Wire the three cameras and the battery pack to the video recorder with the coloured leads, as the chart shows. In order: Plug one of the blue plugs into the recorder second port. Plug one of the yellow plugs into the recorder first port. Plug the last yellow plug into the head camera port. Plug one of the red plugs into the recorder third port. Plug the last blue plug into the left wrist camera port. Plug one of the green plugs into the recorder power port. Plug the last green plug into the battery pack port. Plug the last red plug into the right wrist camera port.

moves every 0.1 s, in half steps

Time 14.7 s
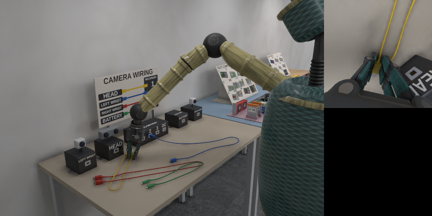C517 R458659574484599502402483515018e562527582

R494500498496498470500
R496502499496498472500
R496502499497500482500
hold
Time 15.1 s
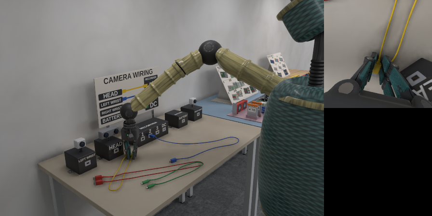C517 R457660574500600500401500514018e557535582

hold
R502498501500500500491
R500500500500500500491
R500500500500500500491
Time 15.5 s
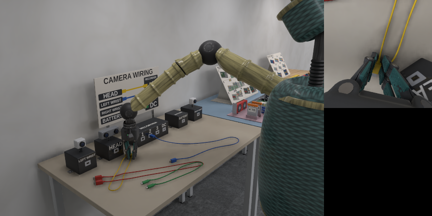C517 R457660574500600500401500514017e557535582

hold
hold
hold
R501470502500498500500e511486505
R509440505502492501500e524468509
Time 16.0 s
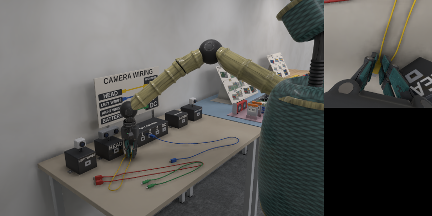C517 R458656574500600500401500513017e557534582

R527420516502478501500
R548422529500460500500
R568438545500442500500
R584462554500430500500e589478574
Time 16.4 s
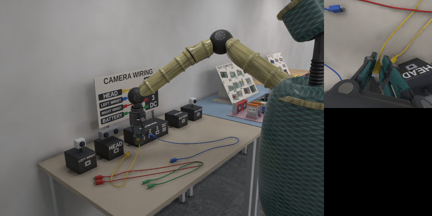C517 R470641581499600501402499479017e570524589

R591488558502424501500e590496583
R586510561502424501500e583512579
R565532563502432499500e561530568
R538544563501446498500
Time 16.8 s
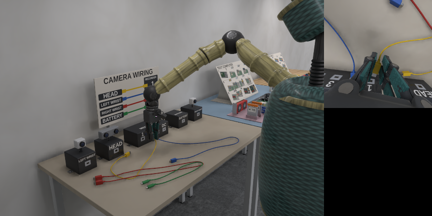C517 R486644594498600501426500433017e588526606

R508542550501468498500
R489532530500488500500
R483516514
R488508507502500501500
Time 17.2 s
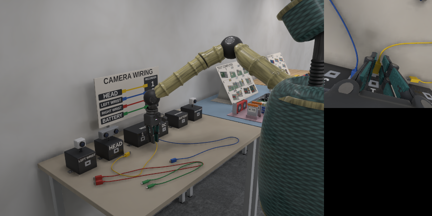C517 R484650600499600501433500426017e588533610

hold
R497502503
hold
hold
hold
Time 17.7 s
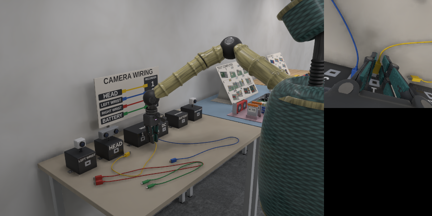C517 R484651601498600501433500426017e588533610

hold
R487500500
R477500501
R476500503
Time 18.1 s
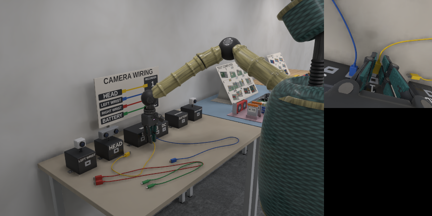C517 R480651601499600501433500426017e586534609

R481500507
R487500509
R489500509e498512506
R486500511
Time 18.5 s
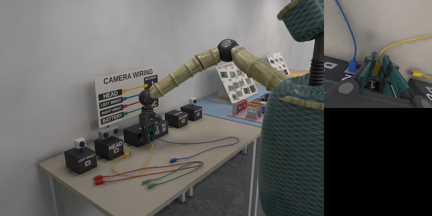C517 R478651603499600501433500426017e584536609

R483498514
R483498514501500502500
R483498514
hold
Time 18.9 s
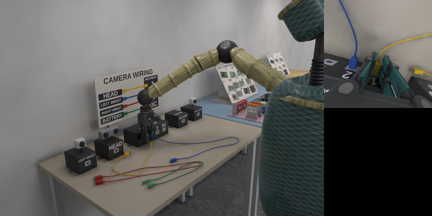C517 R476651605499600501433500426017e582538609

R487498509
hold
R493498504
hold
R498498501
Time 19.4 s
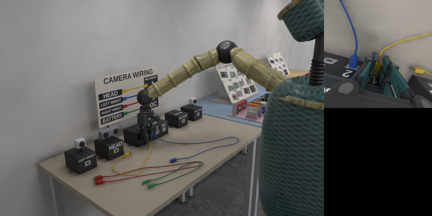C517 R475651605499600501433500426017e582538609

R502498499
R503498497
hold
hold
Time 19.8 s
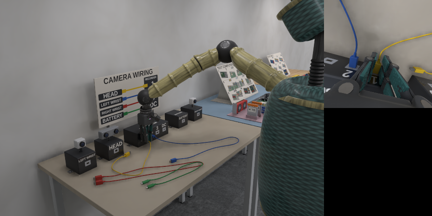C517 R475651605498600502433500426017e583537609

R501498496500500500514
hold
hold
hold
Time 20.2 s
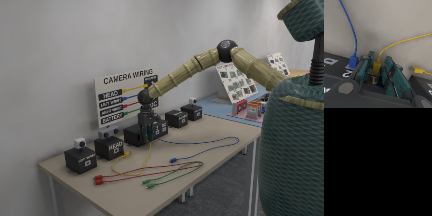C517 R476651605498600502433500426031e583537609

R502494499
R506480495
R505464485500510500500
R498456470499526498500e499470481
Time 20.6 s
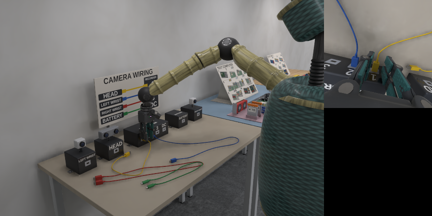C517 R476647603498600502431500428031e584534608

R481460457499548498500e481468465
R463472449499570498500e457472448
R449480446499582498505e444474436
R443486446499586498500e439482430
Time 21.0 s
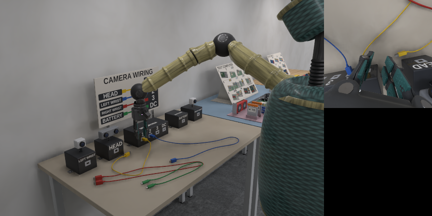C517 R468640592500600501403500475036e576528598

R442488448500588500500e440486428
R442488450500588500500e444490429
R442488448498586499500e446492430
R446492451498584499500e447496430
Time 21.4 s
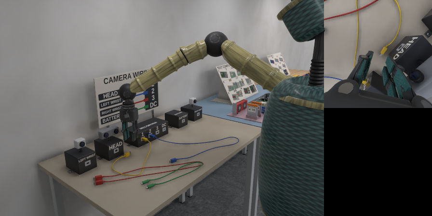C517 R457638583501600500405501532036e563526583

R454498459500570500500e457500440
R469504472499548502500e471504458
R484506485499528502500e485504479
R493504494
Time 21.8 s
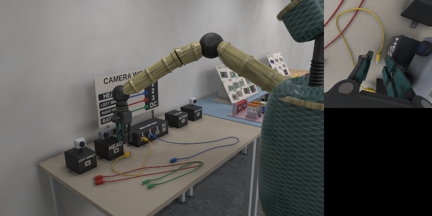C517 R449638576500600500425501566036e556526573

R497500497500504500500
R499500498
hold
hold
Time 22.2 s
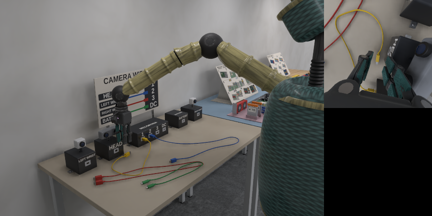C517 R449638576500600500426501567036e555527573

R502516499508494509485
R504534499514490517500
R507550498518486524500
R506558500519486527500e500476473
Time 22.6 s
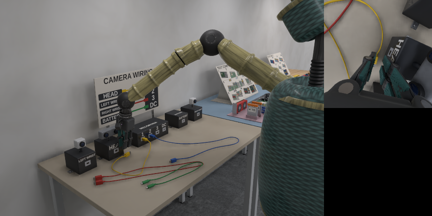C517 R449646576487599509422484560021e556523570

R505560497515488521500e491490474
R503556497509492513500e483504478
R502544499505496506500e485512487
R502530499501500502479e490512493
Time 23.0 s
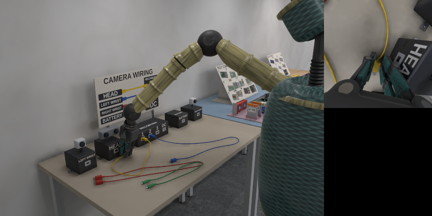C517 R450657575479597514421474555021e553523566

R500514500e494508498
Re496502499
R500504500
R501504498501500498500
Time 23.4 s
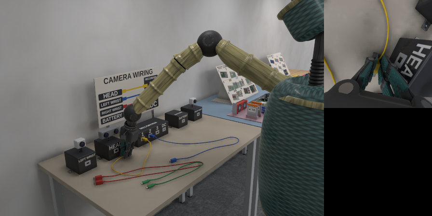C517 R450658575479597515421474556013e553524565

R505504489495500490500
R508504479487498482500
R512504474484498477500
R512502472482500476500e498540537
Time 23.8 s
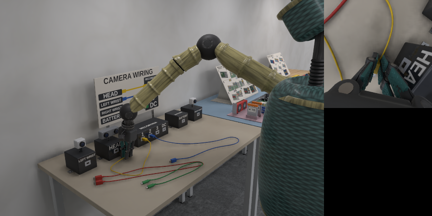C517 R452658572491599507418489557012e553528569

R511502476485500479500e498536529
R506500485489500486510e495526517
R504500493494500492509e498512508
R503500497499500498500e499504504
